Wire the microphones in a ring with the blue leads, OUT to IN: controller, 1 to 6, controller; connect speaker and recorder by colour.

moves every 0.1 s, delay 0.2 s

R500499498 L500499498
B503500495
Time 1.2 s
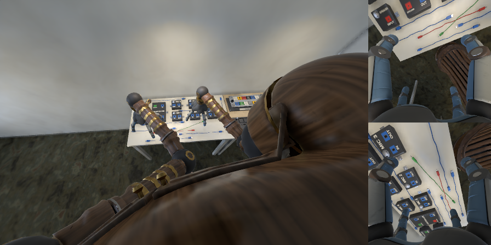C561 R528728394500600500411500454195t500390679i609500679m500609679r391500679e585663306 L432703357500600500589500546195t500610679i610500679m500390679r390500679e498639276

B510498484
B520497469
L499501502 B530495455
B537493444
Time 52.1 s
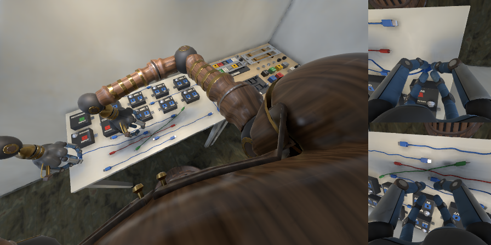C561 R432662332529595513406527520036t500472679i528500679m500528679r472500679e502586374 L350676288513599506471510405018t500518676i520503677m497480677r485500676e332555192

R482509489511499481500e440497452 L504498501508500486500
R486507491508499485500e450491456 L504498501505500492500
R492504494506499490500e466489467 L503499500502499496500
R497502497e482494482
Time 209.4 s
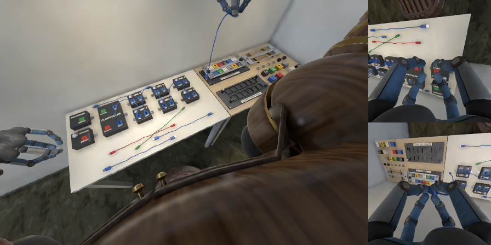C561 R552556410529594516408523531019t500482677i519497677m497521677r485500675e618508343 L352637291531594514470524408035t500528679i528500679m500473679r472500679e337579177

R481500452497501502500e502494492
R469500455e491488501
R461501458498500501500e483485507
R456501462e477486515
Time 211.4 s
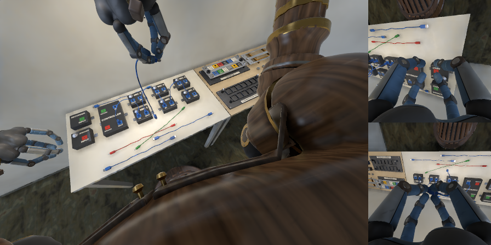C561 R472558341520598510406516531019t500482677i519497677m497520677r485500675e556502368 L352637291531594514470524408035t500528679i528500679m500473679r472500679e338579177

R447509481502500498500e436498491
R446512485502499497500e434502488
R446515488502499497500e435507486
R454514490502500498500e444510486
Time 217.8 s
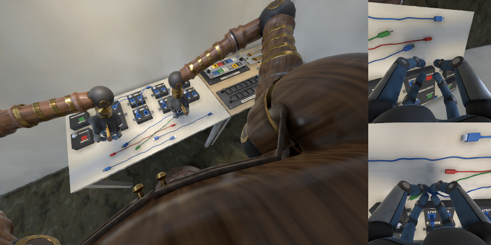C561 R489676364496600497406497533019t500482677i519497677m497520677r485500675e581553380 L397657317461590481473470409035t500528679i528500679m500473679r472500679e342572271

R497499497492500518500 L532515517494500514500e556507559
R497499497493500517500 L530514516494500513500e558492555
R497499498494501513500 L522510512496500509500e548486541
R498499499496501508500 L513505507498500505500e530491523
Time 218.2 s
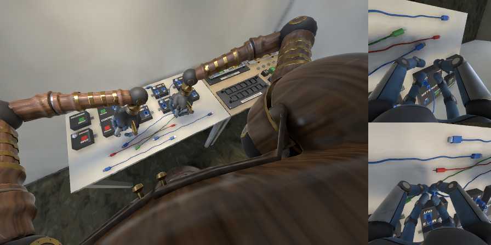C561 R487675363470594485409476535019t500482677i519497677m497520677r485500675e601562372 L410664325443577473481455413035t500528679i528500679m500473679r472500679e363577299

R498499498499500504500 L504502502e514495510
L500501499500500500500
R499499498
hold
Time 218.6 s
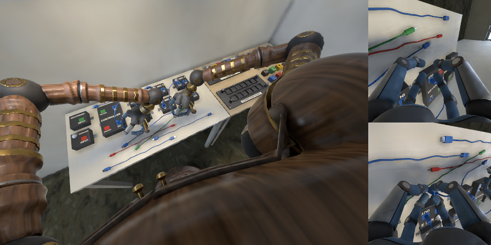C561 R485675362457588479414466537019t500482677i519497677m497520677r485500675e609569366 L416667329435569469486449415035t500528679i528500679m500473679r472500679e377572311

hold
hold
hold
R500498498
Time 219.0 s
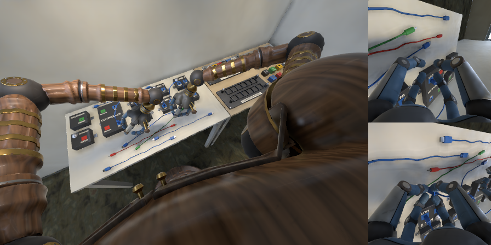C561 R485675363457588479414466537019t500482677i519497677m497520677r485500675e610569366 L417667329435569469486449415035t500528679i528500679m500473679r472500679e378572311

hold
R500499498
hold
hold
hold
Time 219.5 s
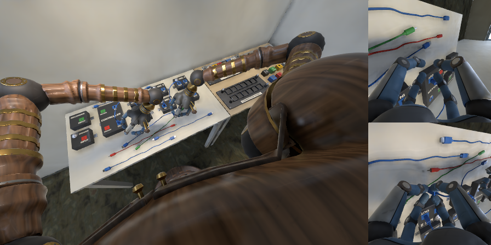C561 R485675362457588479414466537019t500482677i519497677m497520677r485500675e610569366 L417667329435569469486449415035t500528679i528500679m500473679r472500679e378572311

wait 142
R504499502 L503499500e504497503
R510499505 L507499503500498500500e510494507
R517499509 L514499506500495500500e518489512
R523499513 L519499508501494499500e524486515
R527499516 L522499509501494499500e526486515
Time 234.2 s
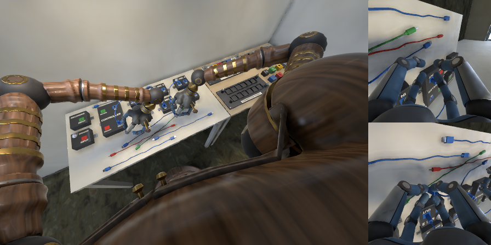C561 R488675364457588480414466537019t500482677i519497677m497520677r485500675e612569365 L419667330435569468487449415035t500528679i528500679m500473679r472500679e380571313

R527499516 L522499509500493500500e527490514
R526499516 L523499510500493500500e529490514
R525500515 L522499510500493499500e525496511
R521499512500500500500 L520499509500494499500
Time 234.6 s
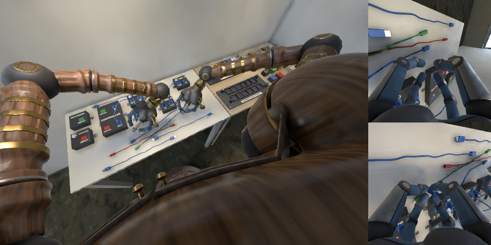C561 R498675371457588479414466537019t500482677i519497677m497520677r485500675e619568359 L428667334439569462495449414035t500528679i528500679m500473679r472500679e391565319

R514498508 L517499507500495500500
R507500504 L511501503500496500500
L505499502
L501499500
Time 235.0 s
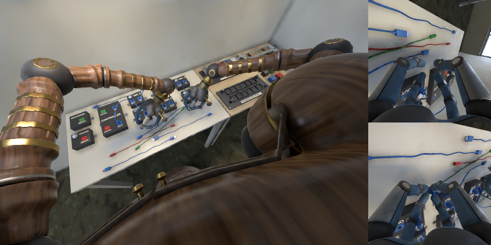C561 R508675377456588479414466537019t500482677i519497677m497520677r485500675e625569353 L437668338443569456504449414035t500528679i528500679m500473679r472500679e400566323

hold
hold
hold
hold
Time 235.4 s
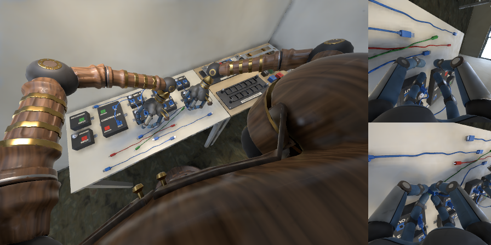C561 R508675377457588479414466537019t500482677i519497677m497520677r485500675e625569353 L438668339444569455505449414035t500528679i528500679m500473679r472500679e401566323

hold
L500499498
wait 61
R503499501 L502500499
R507499504 L505501499500501500500
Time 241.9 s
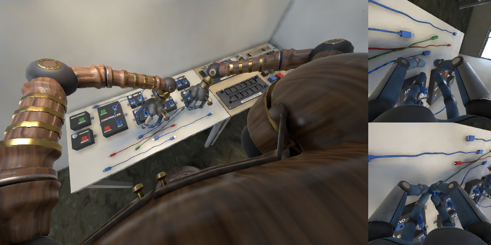C561 R508675377457588479414466537019t500482677i519497677m497520677r485500675e625569353 L439667339444570456505449414035t500528679i528500679m500473679r472500679e401566323

R513499508 L509502498500502500500
R517499511e506502494 L512504498501503500500
R516499510e505501495 L513504498501503500500e515504505
R513499508e504501496 L512504498500503500500
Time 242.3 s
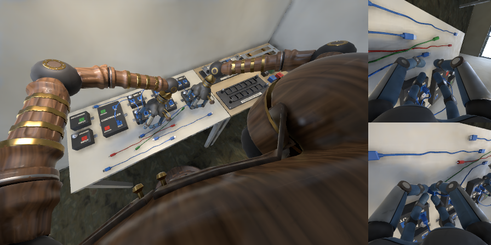C561 R513675380457588479414466537019t500482677i519497677m497520677r485500675e627569351 L442668339443570457503449414035t500528679i528500679m500473679r472500679e403567324

R507499504 L509502499500502500500
R502499500 L505502499500501500500
R500499499
hold
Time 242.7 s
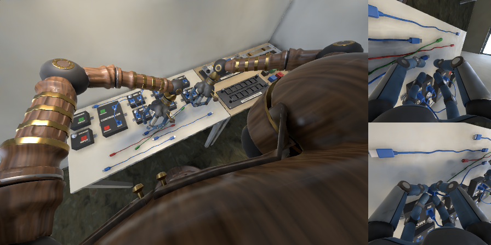C561 R517674383456588479414466537019t500482677i519497677m497520677r485500675e629568349 L446669339441569459500449414035t500528679i528500679m500473679r472500679e407568325

hold
hold
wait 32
L496504496499500499500
L492509494498500498500
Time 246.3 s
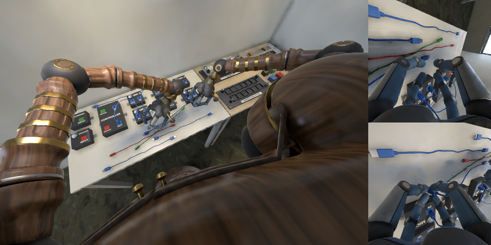C561 R517675383457588479414466537019t500482677i519497677m497520677r485500675e629568349 L446669339441569459500449414035t500528679i528500679m500473679r472500679e408568326

L487516491496500498500
L483521488495499497500
L483521488496499497500e489514495
L486518490497500497500e492510496
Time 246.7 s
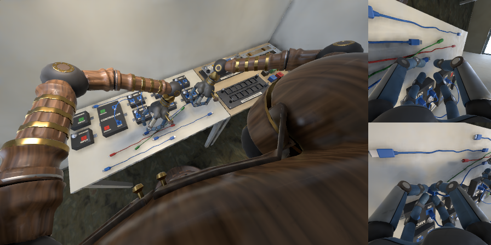C561 R517675383457588479414466537019t500482677i519497677m497520677r485500675e629568349 L444672338442570457499447415035t500528679i528500679m500473679r472500679e405571325

L492513493
L496507495t500496500i496500500m500503500r503500500
L498502498t500491500i490500500m500508500r509500500
L498502498t500493499i494500499m501505500r507500499
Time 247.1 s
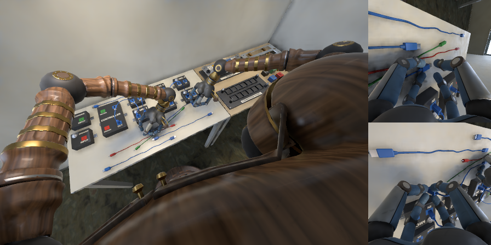C561 R517675383457588479414466537019t500482677i519497677m497520677r485500675e629568349 L438682333445569453497442419035t500528679i528500679m500473679r472500679e401576322

L498502499t500495498i493500497m501506498r507500497
L499501499t500494497i490499495m501509496r508500496
L499501499r507500497
hold
